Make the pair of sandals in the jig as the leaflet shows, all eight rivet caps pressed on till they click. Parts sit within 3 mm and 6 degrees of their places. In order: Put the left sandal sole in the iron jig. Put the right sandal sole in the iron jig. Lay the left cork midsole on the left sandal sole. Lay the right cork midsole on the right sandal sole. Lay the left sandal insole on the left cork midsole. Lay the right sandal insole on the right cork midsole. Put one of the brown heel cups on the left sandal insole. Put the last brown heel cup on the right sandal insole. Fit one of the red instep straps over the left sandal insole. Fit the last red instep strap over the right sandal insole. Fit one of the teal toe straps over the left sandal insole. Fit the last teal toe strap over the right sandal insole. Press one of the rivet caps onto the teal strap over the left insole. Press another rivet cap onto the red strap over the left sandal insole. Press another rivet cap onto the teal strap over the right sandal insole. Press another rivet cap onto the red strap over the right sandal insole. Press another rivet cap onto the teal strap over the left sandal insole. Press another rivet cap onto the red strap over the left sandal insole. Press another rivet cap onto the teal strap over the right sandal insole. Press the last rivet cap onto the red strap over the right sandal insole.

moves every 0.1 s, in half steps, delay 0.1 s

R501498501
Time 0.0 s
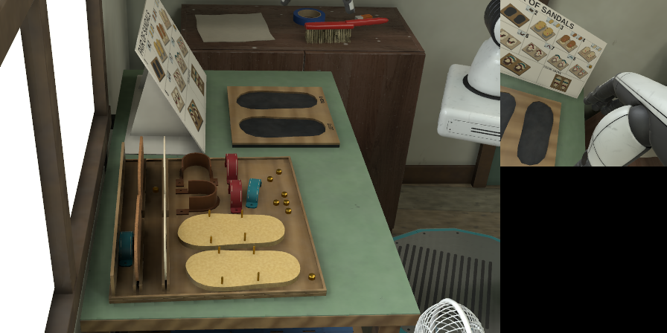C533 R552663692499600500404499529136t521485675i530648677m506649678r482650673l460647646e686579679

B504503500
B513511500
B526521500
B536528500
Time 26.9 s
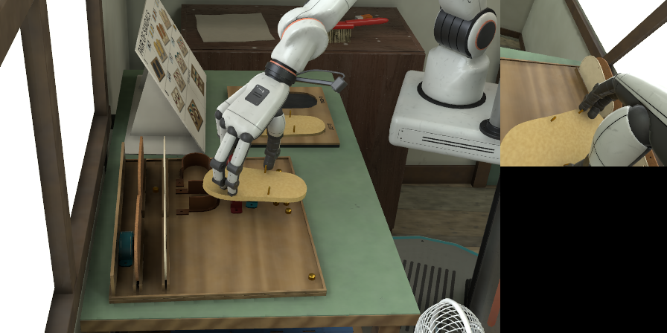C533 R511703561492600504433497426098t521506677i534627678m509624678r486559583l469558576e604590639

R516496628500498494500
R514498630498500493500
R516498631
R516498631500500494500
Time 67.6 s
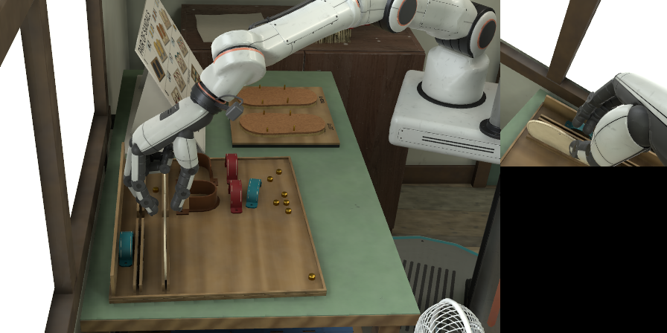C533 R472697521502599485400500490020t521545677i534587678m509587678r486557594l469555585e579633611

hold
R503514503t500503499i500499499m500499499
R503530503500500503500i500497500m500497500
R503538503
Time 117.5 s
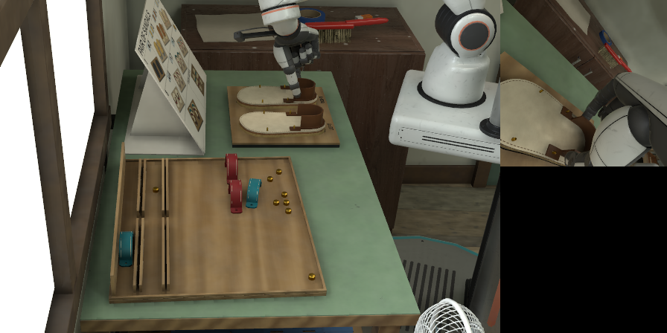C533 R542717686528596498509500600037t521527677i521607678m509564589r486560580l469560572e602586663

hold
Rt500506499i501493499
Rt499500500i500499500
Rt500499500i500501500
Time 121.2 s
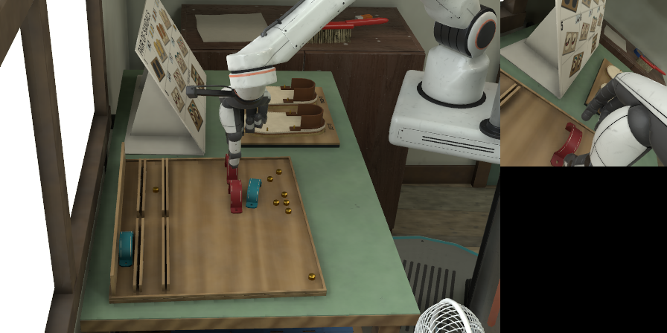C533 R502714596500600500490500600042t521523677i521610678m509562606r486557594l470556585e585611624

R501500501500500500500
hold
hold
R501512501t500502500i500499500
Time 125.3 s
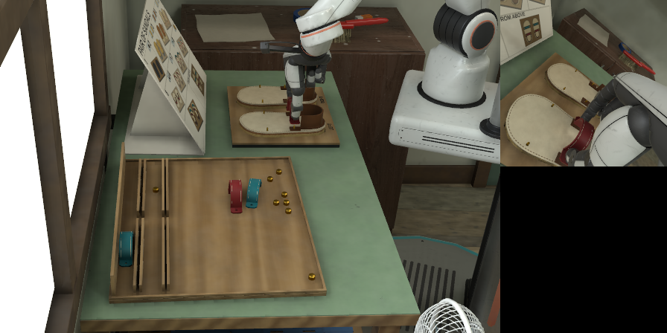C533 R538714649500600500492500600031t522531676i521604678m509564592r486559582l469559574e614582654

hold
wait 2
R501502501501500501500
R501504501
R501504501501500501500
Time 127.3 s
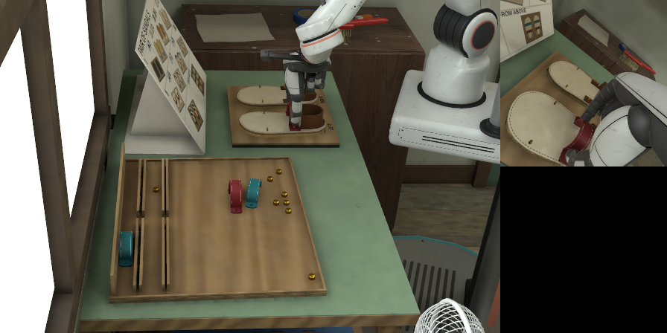C533 R538718649500600501492499600032t522530676i521604679m509564592r486559582l469559574e612583652

Rt500498500i500502500
Rt500498500i500502500
Rt500498500m500499505r500499503l500499502
Rm500499508l500500504
Rm500500508r500498508l501498507
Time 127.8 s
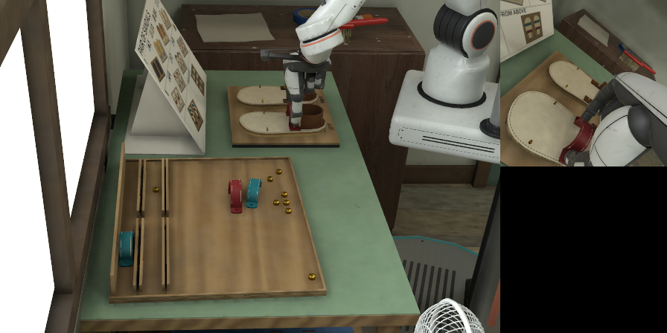C533 R538718649500600501492499600036t522528676i521607679m509563593r486559583l469558574e612583652

Rm500499507l500499505
R503496503t499497500i500501499m500499505r500500506
R503492503m500499504r500500503l500500502
R501482501i500501500r500500503l501500502
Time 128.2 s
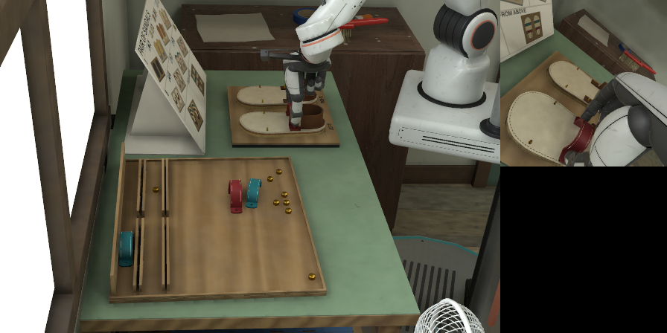C533 R538717649500600501492499600037t522526676i521607678m509562603r486557591l469557581e612583652

R501470501
R497454492t500498500i500502500l501499501
R489440473l501499501
R476444444
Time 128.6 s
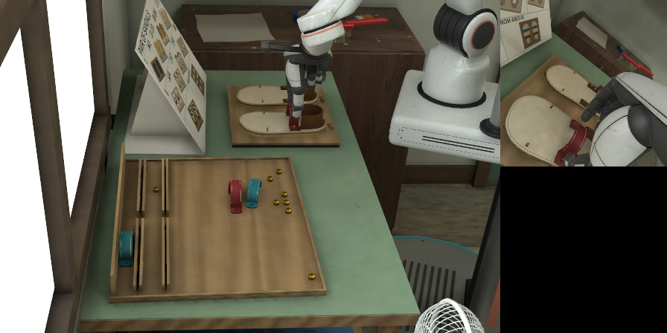C533 R537710648499600501492499600040t521524676i521609678m509561605r486557594l470556583e616582654

R462458412l500499501
R454478392
R450492384499498499500
R450500384
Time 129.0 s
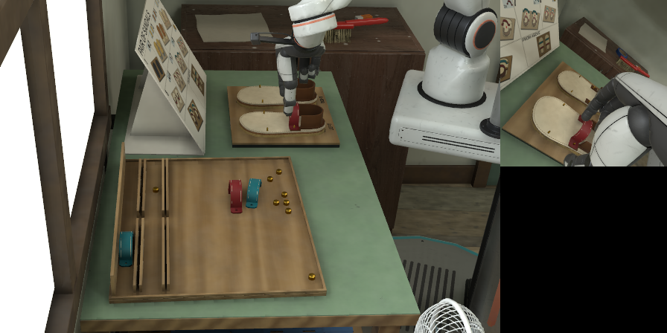C533 R529701628500600502492498600042t521523676i521610678m509561605r486557594l469555584e608586644

R450504384
R450504384497498500500
R452506382
R450508384
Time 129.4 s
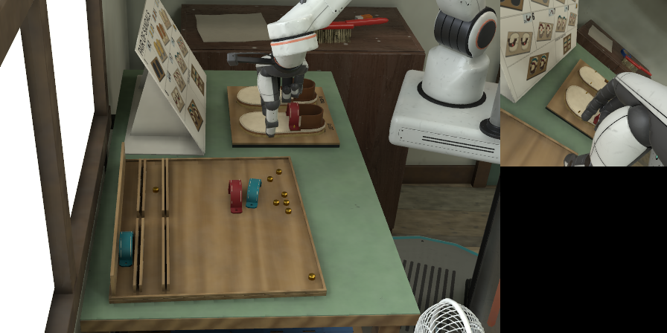C533 R518702603501600502491498600042t521523676i521610678m509561605r486557594l469555584e596599629

R453514389496498502500
R458520396
R462528406
R467536419
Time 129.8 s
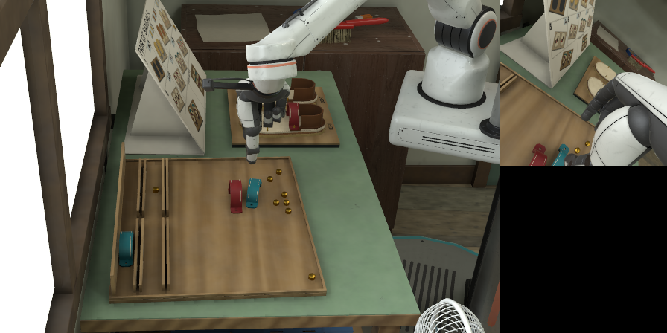C533 R510704582501600502491498600042t521523676i521610678m509561605r486557594l469555584e588612618

R478544451
R490542476
R497526492
hold
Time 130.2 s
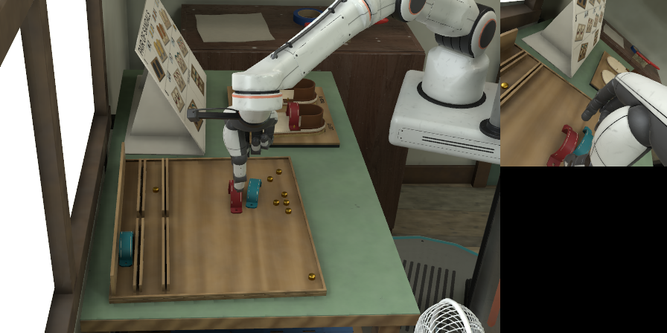C533 R505713570501600501491499600042t521523676i521610678m509561605r486557594l469555584e583628610

hold
R501500501t500502500
R501514501499498501500i500499500
R503528503t500506500i500495500m500500498r500501498l501501498
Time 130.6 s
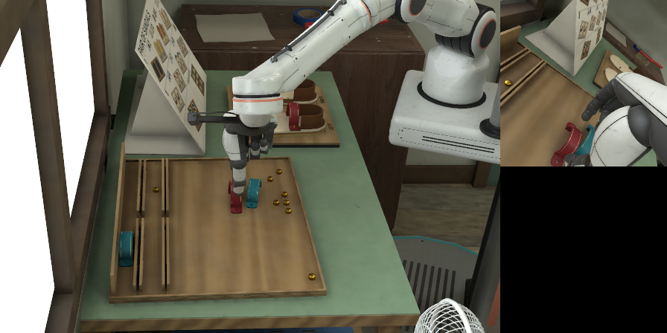C533 R504714570500600500490500600041t521523676i521610678m509561605r486557594l469555584e583628610

R503532503499500501500t500501500i500499500m500501500r500501500l501500500
R501528501t500505500i500496500m500500499r500500499l501500499
R501522501t500499500i500501500m500500501r500500501l500500501
R501516501l500500501
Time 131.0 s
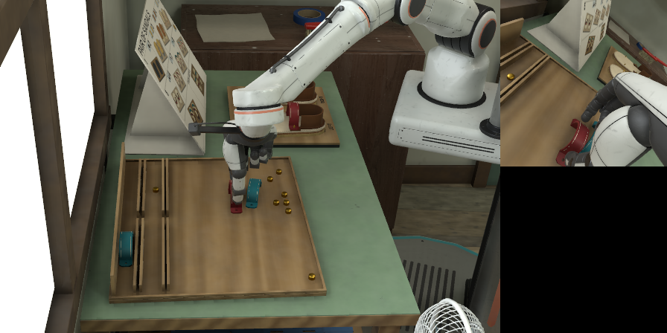C533 R504720570500600500490500600036t521527677i521607678m509562604r486557593l470555584e583629609

R503506503i500501500r500500501
hold
Rt500499500
Rt500503500i500498500
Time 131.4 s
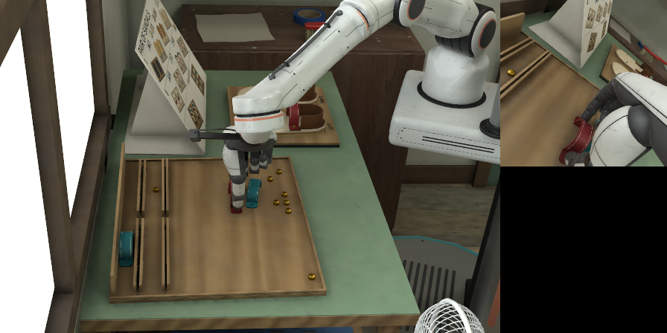C533 R504723570499600500490500600037t521526677i521608678m509562605r486557594l470555584e582630609

Rt500505500i500496500
Rt500505500i500496500
Rt500505500i500496500
Rt500499500i500501500
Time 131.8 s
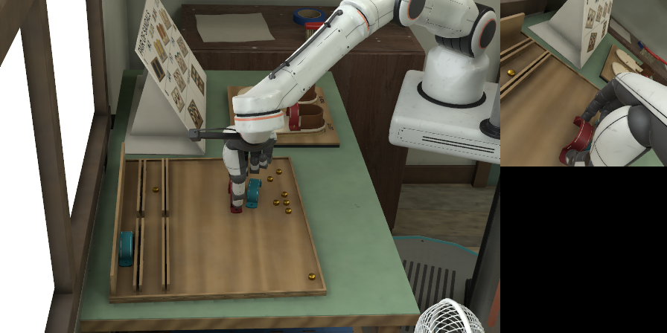C533 R504723570500600499490500600032t521530677i521605678m509562605r486557594l470555585e582630609

Rt500503500i500497500m500500499r500500498l501500499
Rt501505499i501494499m500500495r500500496l501500496
Rr500500496
Rt500506499i500494499m500500495r500500496l501501496
Rm500500496r500500496l501501496
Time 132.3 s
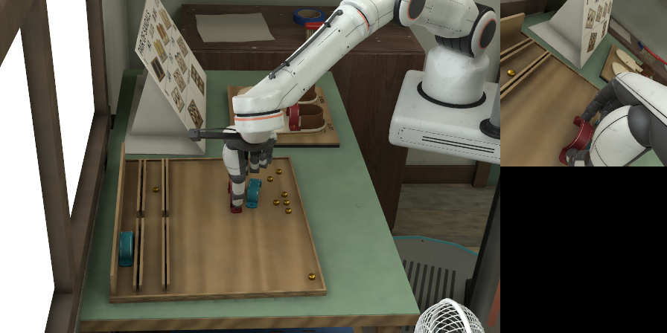C533 R504723570500600499490500600030t522531676i522603678m509562600r486557590l470556581e582630609

Rm500500496r500500496
R501494501m500500496r500501496l500501497
R501476501m500500496r500501496l500501497
R503454506
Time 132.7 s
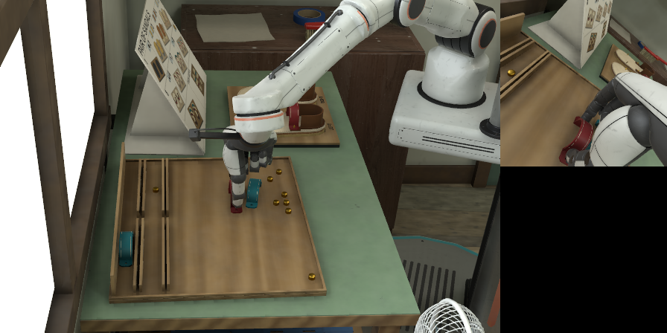C533 R504723570500600500490500600030t521531676i521603678m509562596r486557586l470557577e582630609

R508430521m500501497r499502498l500501498
R514416544
R522418573
R528434601r500501499
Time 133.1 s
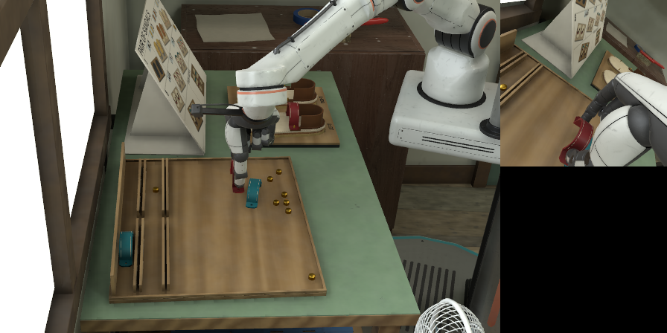C533 R506707576499600499490501599031t521531676i521603678m509563591r486559582l469558574e587614617

R533456619501502499500
R536470625
R537482626
R537486626504502498500
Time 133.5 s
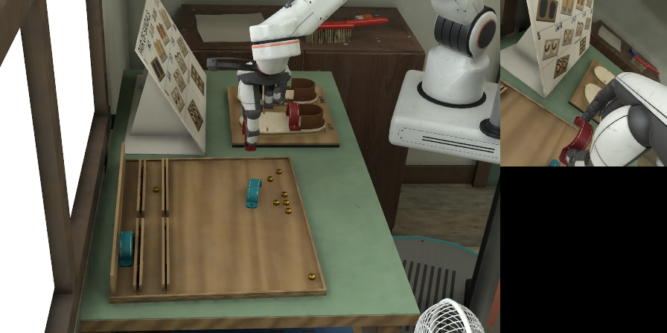C533 R513699601499600498490502599031t521531676i521603678m509563591r486560582l469558574e597596633

R536488625504504498500
R536488628
R536488628
R536490628504502498500
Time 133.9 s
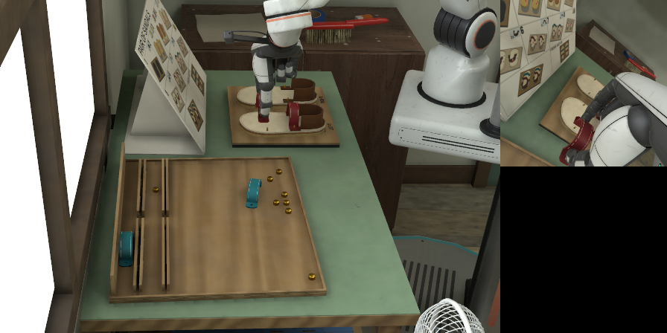C533 R519697624499600498491502600031t521531676i521603678m509563591r486560582l469558574e605588644

R537490626504504498500
R536490628
R534492626
R536500628504502498500
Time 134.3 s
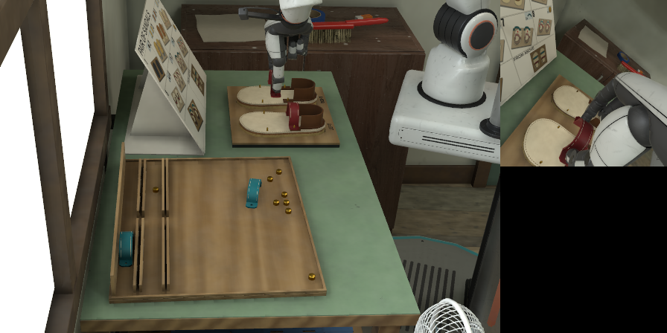C533 R526695651500600498492502600031t521531676i521603678m509563591r486560582l469558574e617581657

R536516625
R533534617
R526560591
R518576562
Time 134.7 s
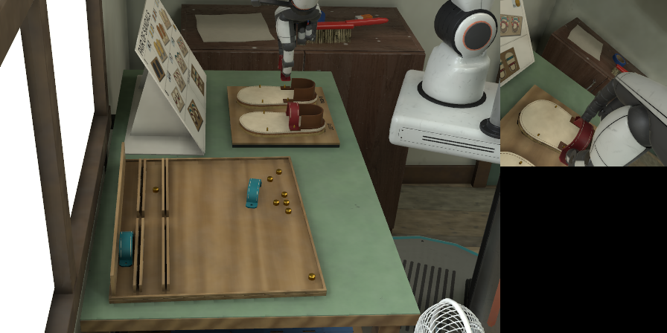C533 R534700680500600499493501600031t521531676i521603678m509563591r486560582l469558574e625579665

R511570532504502501500
R506550511
R501526501
hold
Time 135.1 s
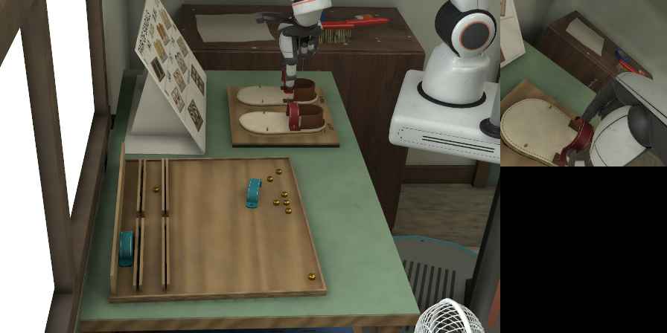C533 R536713686500600500494500600031t521531676i521603678m509563591r486560582l469558574e618580664

hold
hold
hold
R503500500
R503504500499500501500
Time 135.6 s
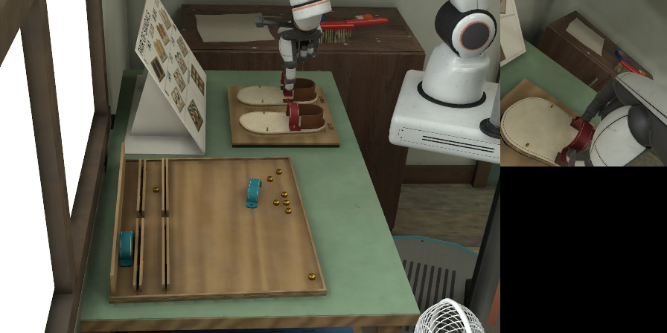C533 R536714686500600500494500600031t521531676i521603678m509563591r486560582l469558574e618580664

R503506500499498501500
R501504501
R501502501
R501504501
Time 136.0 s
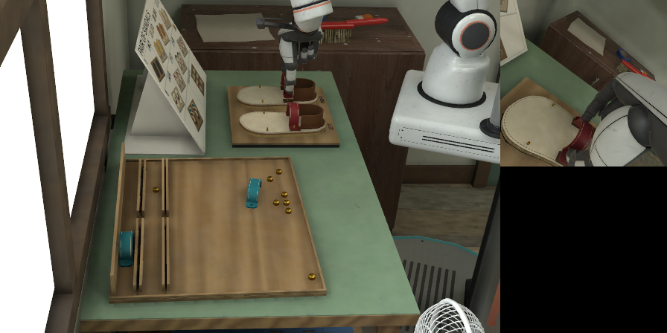C533 R536715686499600500493500600031t521531676i521603678m509563591r486560582l469558574e618580664

R501506501
R501508501
R501508501
R501506501
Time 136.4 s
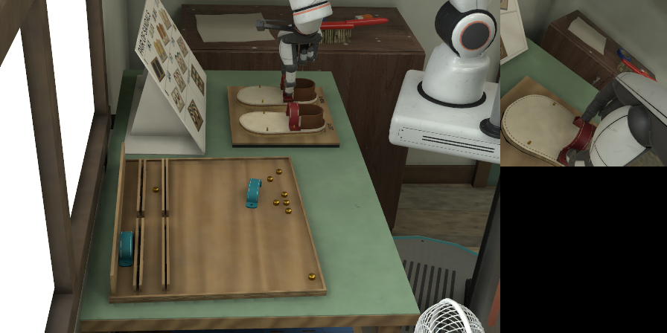C533 R536716686499600500493500600031t521531676i521603678m509563591r486560582l469558574e617580664

R501504501
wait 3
Rt500503500i501497500
Rt501500500i500499500
Rt500499500i500501500
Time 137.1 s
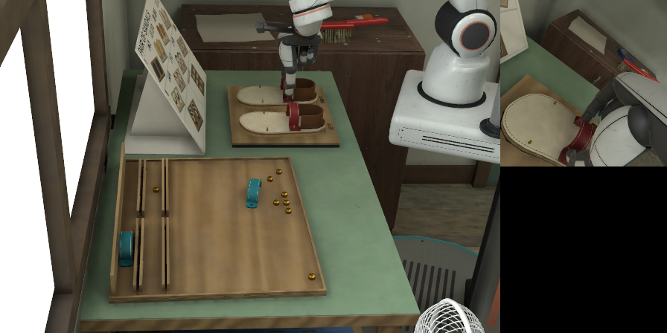C533 R536717686499600500493500600031t521531677i521603678m509563591r486560582l469558574e616581664

Rt500498500i500502500
Rt500498500i500502500
Ri500502500
Rt500498500i500501500m500499505r500498503l501498503
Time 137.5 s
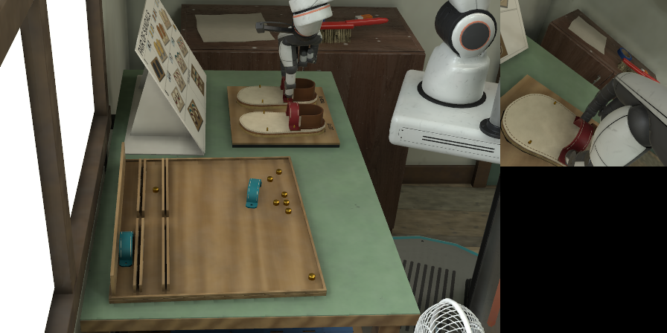C533 R536717686499600500493500600034t521529677i521605678m509563591r486560582l469558574e616581664

Rt500498500m500500508r500496505l500498505
R503496500t500497500i500502500m500500509r500498509
R503492500m500500508
R501482501r500501505l501500502
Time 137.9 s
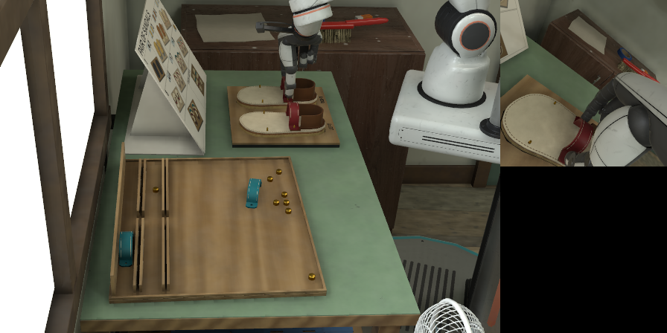C533 R536717686499600500493500600037t521526677i521607678m509562599r486556588l469556578e616581664

R501470501m500500503r500500503l501500502
R498454490t500495500i500505500r500500502l500500502
R494440469t500494500i500506500m500500501l500500502
R489446439500502500500l500500502
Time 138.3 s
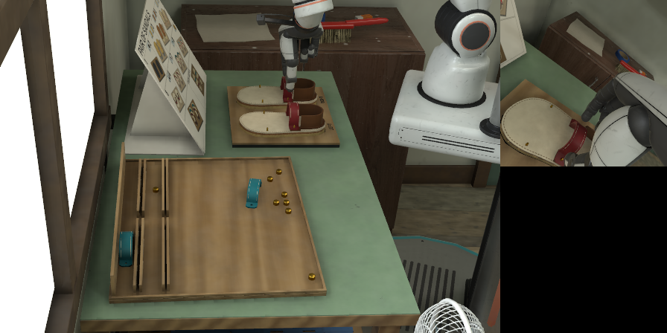C533 R536711685499600500493500600041t521524677i521610678m509562605r486557593l469556581e621580664

R482462406500504500500l501500502
R477482385501504499500l501500502
R476494378500506497500
R476502378499506499500l500499501
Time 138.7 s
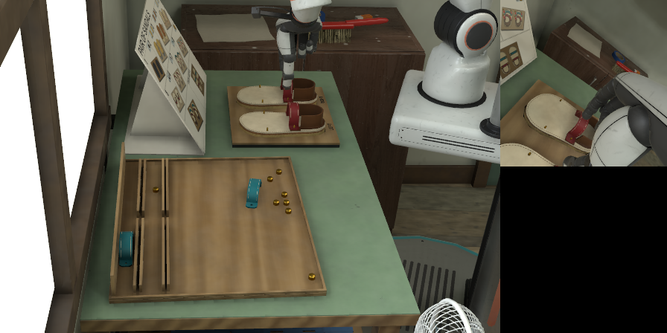C533 R531702663499600502496498600048t521519677i521614678m509562605r486557594l470556584e617581658

R476506378497506500500l500499501
R477510379496506499500
R477510379496506499500
R476508378496506499500
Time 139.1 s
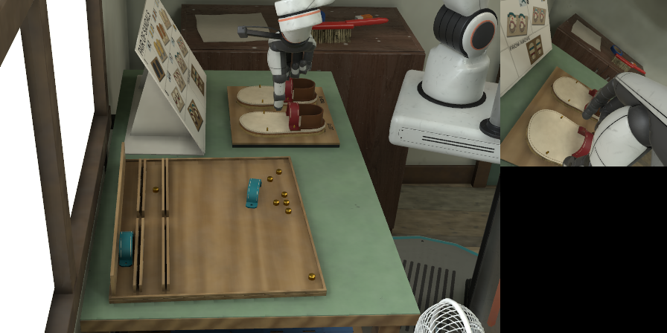C533 R526703637499600502501498600048t521519677i521614678m509562605r486557594l470555585e605587646

R477508376497508500500
R477510376497508500500
R476512378497506500500
R476512378496506499500
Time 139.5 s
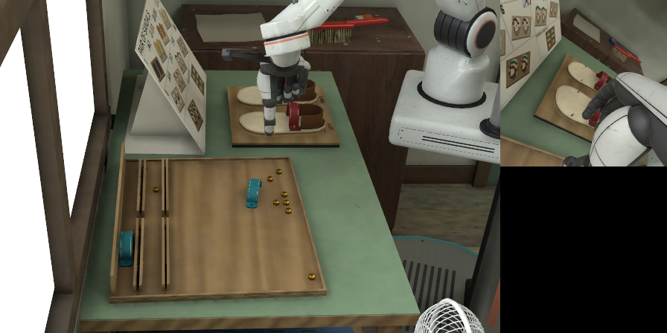C533 R522705614500600502507498600048t521519677i521614678m509562605r486557594l470555585e598595635

R477516379494506500500
R479526383496504502500
R482538394
R485544420496502502500
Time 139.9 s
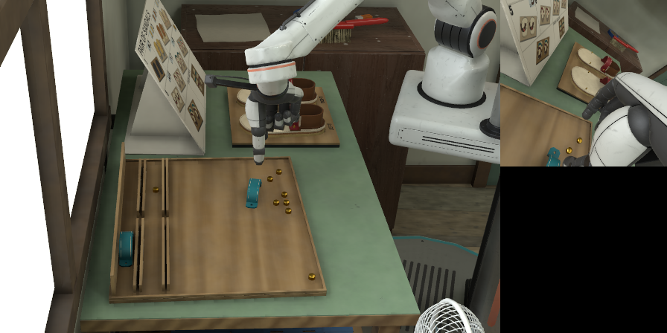C533 R517708588500600501512498599048t521519677i521614678m509562605r486557594l470555585e589610620

R492548456
R497536486
R500516497
hold
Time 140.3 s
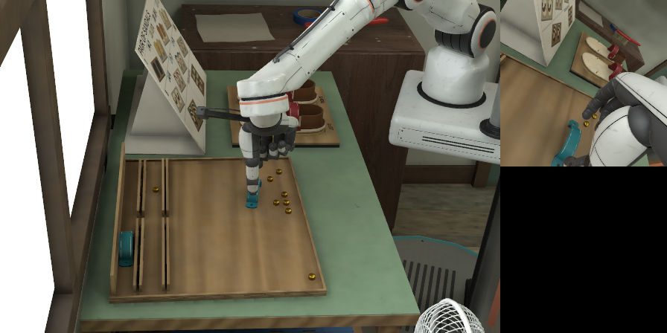C533 R514717577500600501513499599048t521519677i521614678m509562605r486557594l470555585e585622612

hold
R501500501
R501508501t500502500i500498500
R501522501t501506500i501495500m500500498r500501498l501501498
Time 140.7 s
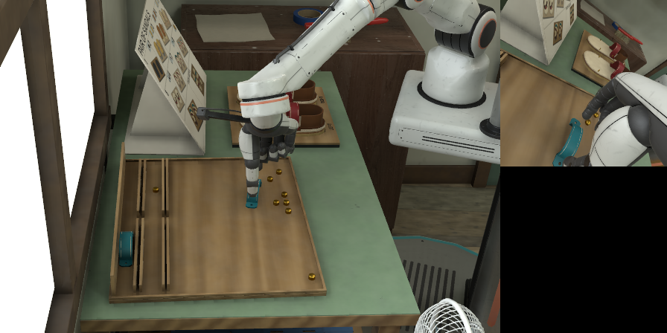C533 R514718576500600500513500599048t521519677i521614678m509562605r486557594l470555585e585622613

R503528503t500501500i500499500m500500501r500500501l501500500
R503522503t500505500i500495500m500500499r500500499l500500499
R501512501t500499500i500501500m500500501r500500501l500500501
R501504501t500499500i500501500l500500501
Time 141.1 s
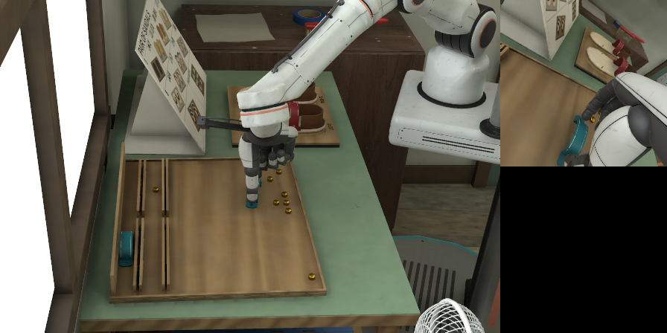C533 R514723576500600500512500599042t522522677i521611678m509562605r486557593l470555584e584624612

Ri500502500
hold
Rt500506500i500495500
hold
Rt500506500i500495500
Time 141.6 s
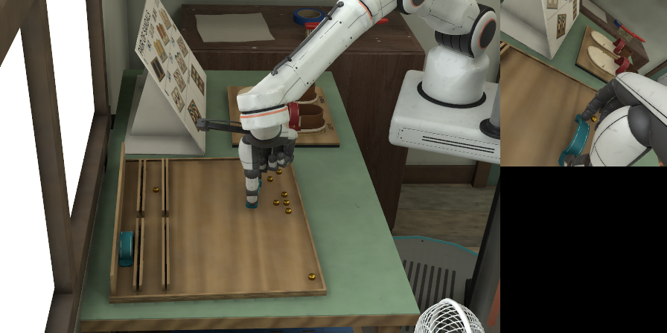C533 R514724576500600500513500599042t522523677i521610678m509562605r486557594l470555585e584624612

Rt500501500i500499500
Rt500504499i501496499m500500499r500500498l500500499
Rt500506499i501494499m500499495r500500496l501500496
Rr500500496l501501496
Rt500506499m500500495r500500496l501501496
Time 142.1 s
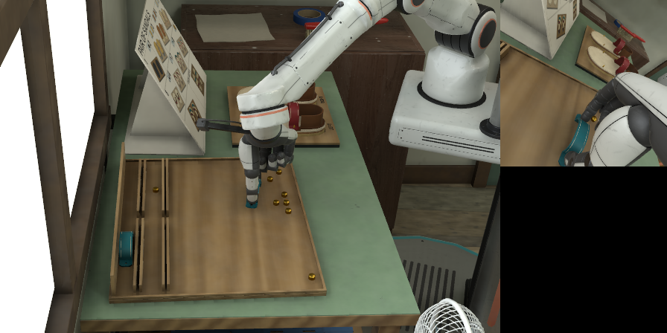C533 R514724576500600500512500599036t522527677i522607678m509562603r486557592l470556583e584624612

Rm500500495r500500496l501501496
Ri500494500r500500496
Rm500500496r500501496l500501497
R503488503m500501496r499501496l500501497
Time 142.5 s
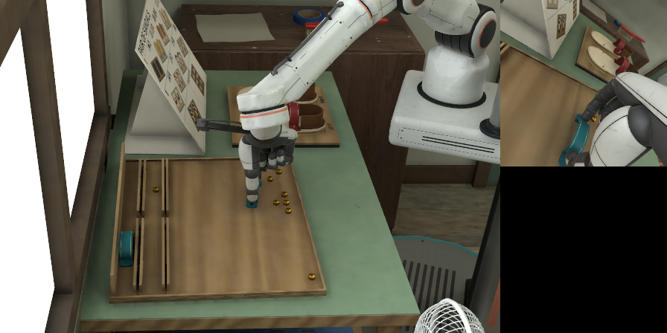C533 R514724576500600500512500599035t522527676i521607678m509561596r486557586l470557578e584624612

R503468503
R505450521500498500500t501507499i501493499m500501498r499502498l500501498
R506440552
R509444583500496500500
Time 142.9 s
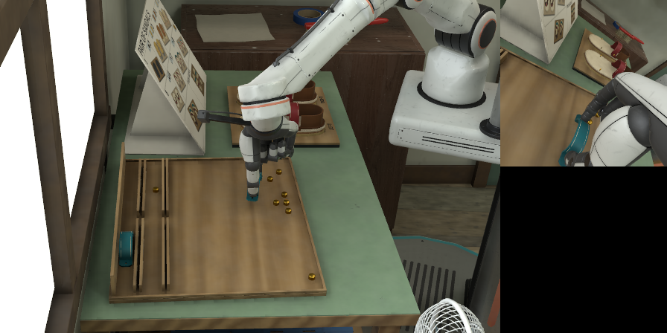C533 R515718578500600500512500599036t522527676i521607678m509562592r486558583l469558575e585620614

R512456606500492500500
R514468618501490499500
R514476624501490499500
R513482626503490500500
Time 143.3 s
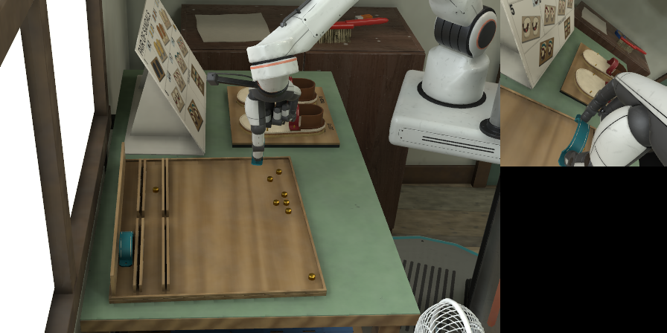C533 R517709599500600499506502600036t522527676i522606678m509563592r486559582l469559574e592602627

R514484627504490498500
R516488626504490498500
R514494627504490498500
R514508618503490500500
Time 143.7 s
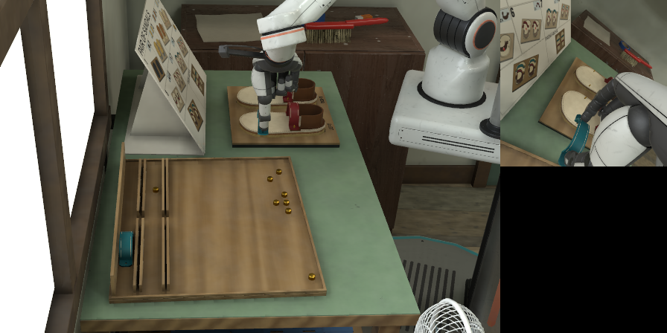C533 R519706625500600499498501600036t522527676i522606678m509563592r486559582l469559574e600590642

R512526606503494500500
R510538573
R505542538
R503534511504500501500
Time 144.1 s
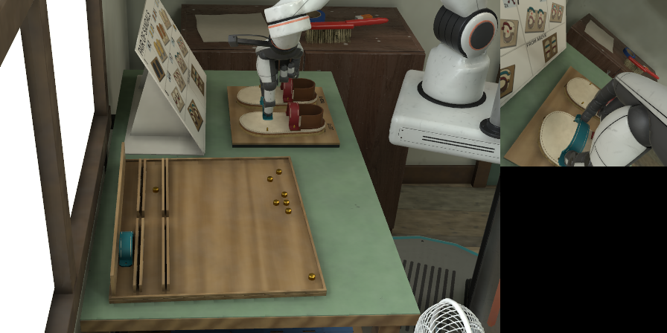C533 R522712648501600499493501600036t522527676i522606678m509563592r486559582l469559574e603587651

hold
hold
hold
R501500501
